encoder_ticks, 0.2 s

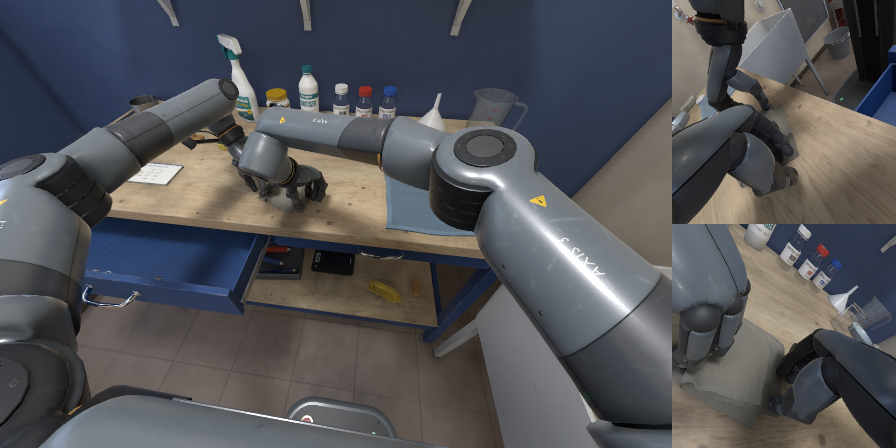R joints 99 4 -87 51 -115 84 -86, 588 159 171, 1 -4 -100, 91 -42 2, 26, tips 17 26 124, 25 69 125, 6 68 125, -15 69 121. L joints 67 59 -60 64 120 -91 -91, 611 294 171, 1 4 -100, 32 95 4, 15, tips 17 -31 123, 25 -62 124, 6 -63 124, -14 -64 121. Torso joints 619. Camera 126 10 624, 65 9 -76, 14 -99 0
3170,2092,1059,2627,736,2999,1073,26,17,26,124,25,69,125,6,68,125,-15,69,121,2814,2719,1365,2777,3411,1017,1017,15,17,-31,123,25,-62,124,6,-63,124,-14,-64,121,619

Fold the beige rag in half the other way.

3166,2086,1057,2619,735,2996,1069,21,17,32,123,25,65,124,6,67,125,-14,63,121,2812,2713,1364,2768,3408,1017,1012,16,17,-30,124,25,-63,124,6,-63,125,-14,-64,121,619
